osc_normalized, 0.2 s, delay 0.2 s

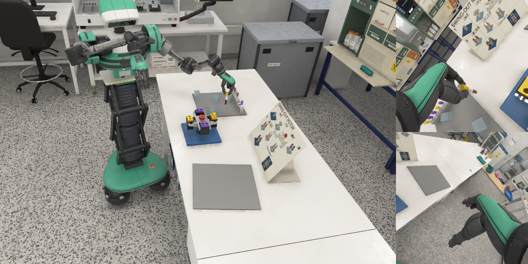R 556 -43 454, 0 0 -100, 100 0 0, 96, tips 15 -12 123, 21 106 124, 4 106 125, -13 107 122, -28 104 102. L 506 518 230, -1 0 -100, -63 -77 0, 4, tips 15 -32 124, 16 -57 126, 7 -45 63, -10 -42 56, -22 -41 51. Base. Camera 1930 -483 1245, -69 39 -61, 46 89 5

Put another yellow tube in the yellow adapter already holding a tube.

[0.000, 0.000, 0.000, 0.000, 0.000, 0.000, -1.00, 0.000, 0.000, 0.000, 0.000, 0.000, 0.000, 0.000, 0.000, 0.000, 0.000, 0.000, 0.000, 0.000, 0.000, 0.000, 0.114, -0.244, 0.040, -0.010, -0.003, -0.046, 1.00, 0.000, 0.000, 0.000, 0.000, 0.000, 0.000, 0.000, 0.000, 0.000, 0.000, 0.000, 0.000, 0.000, 0.000, 0.000, 0.000, 0.000, 0.000]
